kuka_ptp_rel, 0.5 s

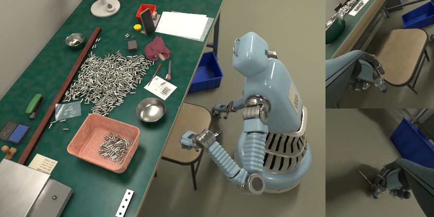R joints 35 -1 47 31 -45 7 32, 430 -282 23, -20 9 -98, 89 -40 -22, 22, tips 16 71 127, 26 109 127, 7 110 127, -9 63 70, -21 61 62. L joints -1 66 64 131 97 -95 -6, 431 360 664, -27 15 -95, -82 47 31, 34, tips 16 -64 127, 26 -115 127, 7 -114 127, -9 -63 72, -20 -61 62. Torso joints 25. Camera 213 1018 1996, 28 -51 -81, -93 -35 -10

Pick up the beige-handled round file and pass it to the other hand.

R: PTP_REL {A1 -2.64, A2 -3.62, A3 4.18, A4 2.26, A5 0.10, A6 4.50, A7 -4.65}
R: SET_thumb({thumb_x 0.0, thumb_y -3.3, thumb_z 2.4})
R: SET_ring({ring_x 0.5, ring_y -0.1, ring_z 2.9})
R: SET_little({little_x 0.4, little_y 0.2, little_z 2.2})
L: GRIP(33.4)
